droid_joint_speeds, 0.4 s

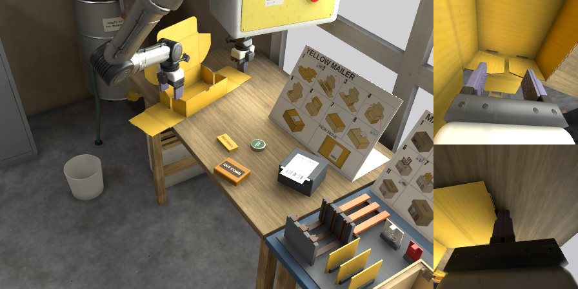R joints 47 5 -95 22 79 -47 -2, 541 -166 12, 0 0 -100, 43 -91 0, 0. L joints 18 34 -60 94 34 -75 -13, 370 199 87, 1 0 -100, -90 -44 -1, 67. Torso joints 611. Base. Camera -1039 558 1059, 71 -27 -65, -35 -93 1

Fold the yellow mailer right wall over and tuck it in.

[-0.01, 0.00, -0.02, 0.07, -0.04, 0.00, 0.09, 1.00, 0.00, 0.01, 0.00, 0.01, 0.00, 0.00, 0.00, 0.28, 0.000, 0.000, 0.000, 0.000]
